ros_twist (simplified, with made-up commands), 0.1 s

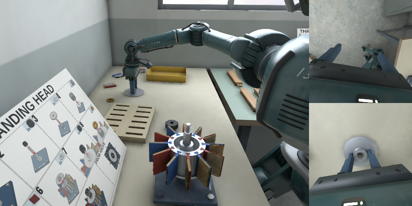R 451 -565 19, -1 -1 -100, 25 97 -1, 39. L -3 561 175, -1 0 -100, 84 -54 -1, 110. Base. Camera 472 428 449, -11 -88 -45, -99 12 0

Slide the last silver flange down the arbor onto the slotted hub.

right_twist: {linear: {x: -0.004, y: 0.015, z: 0.043}, angular: {x: 0.00, y: 0.00, z: 0.00}}
right_gripper: {position: 0.025}
left_twist: {linear: {x: 0.000, y: 0.000, z: 0.000}, angular: {x: 0.00, y: 0.00, z: 0.00}}
left_gripper: {position: 0.110}
cmd_vel: {linear: {x: 0.000, y: 0.000}, angular: {z: 0.00}}
